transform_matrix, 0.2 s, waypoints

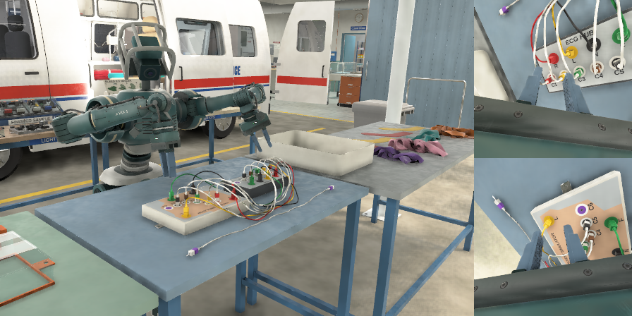R 542 -300 168, 23 -3 -97, -95 23 -23, 33. L 513 200 167, 30 31 -90, -53 -73 -43, 33. Base. Camera 1469 -1053 523, -64 73 -25, 75 66 2
right matrix: -0.234 -0.945 0.228 0.542 -0.972 0.234 -0.027 -0.300 -0.028 -0.228 -0.973 0.168; gripper: 0.033
left matrix: 0.793 -0.532 0.298 0.513 -0.607 -0.730 0.315 0.200 0.050 -0.430 -0.901 0.167; gripper: 0.033
base: 0.000 0.000 0.000

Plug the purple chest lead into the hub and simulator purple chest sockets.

right matrix: -0.175 -0.958 0.227 0.561 -0.982 0.152 -0.115 -0.306 0.076 -0.243 -0.967 0.166
left matrix: 0.719 -0.639 0.275 0.534 -0.692 -0.620 0.370 0.218 -0.066 -0.456 -0.888 0.166
